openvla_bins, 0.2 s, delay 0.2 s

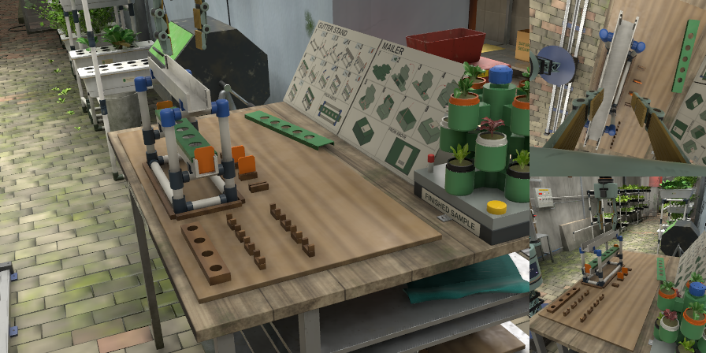R -186 -311 1435, 7 92 40, 87 -25 43, 70. Base. Camera 628, -7 -92 -39

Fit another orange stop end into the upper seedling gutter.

143 134 142 125 101 115 40 128 128 128
